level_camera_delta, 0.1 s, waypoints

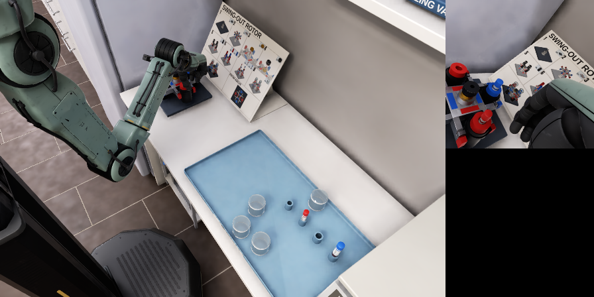R -125 787 929, 2 100 6, 40 -6 91, 27, tips 20 33 149, 31 79 150, 8 79 150, -13 48 80. Base. Camera 949, -1 79 62, 100 2 0

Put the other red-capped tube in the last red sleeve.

R520502471499507500501t499500500i500501500m500502500r500501499 B500500500
